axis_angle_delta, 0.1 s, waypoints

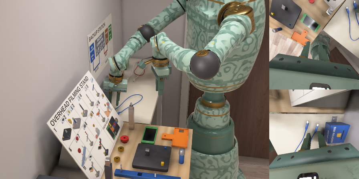R 515 -9 62, 12 -1 -99, 98 -15 12, 23. L 338 177 207, 0 0 -100, 0 -100 0, 28. Base. Camera 656 1329 846, -16 -87 -47, -98 19 -1

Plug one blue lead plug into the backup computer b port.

right position: 0.3 0.7 -2.5; rotation: 0.50 -0.54 -0.68 0.2
left position: 0.0 0.0 0.0; rotation: 0.84 0.53 -0.11 0.3
base: 0.0 0.0 0.0
